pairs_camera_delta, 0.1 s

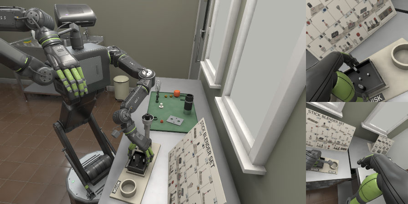R -273 -56 622, -3 86 51, 78 35 -53, 96, tips 15 -12 123, 21 106 124, 4 106 125, -13 107 122, -28 104 102. L -67 271 848, -12 91 39, -96 -21 20, 73, tips 15 -4 124, 24 -92 126, 6 -91 125, -10 -43 56, -22 -42 51. Base. Camera 721, 3 -86 -51

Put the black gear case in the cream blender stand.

R: position x=+0 y=+0 z=+0 rotation rx=-0.1 ry=+0.0 rz=+0.0 | L: position x=+1 y=+3 z=+1 rotation rx=+0.0 ry=+0.1 rz=-0.1 grip=-15 thumb thumb_x=+0 thumb_y=-14 thumb_z=+0 index index_x=+0 index_y=+6 index_z=+1 middle middle_x=+0 middle_y=+8 middle_z=-1 ring ring_x=+0 ring_y=+1 ring_z=+0 little little_x=+0 little_y=+0 little_z=+0 | base forward=+0 left=+0 turn_left=+0.0
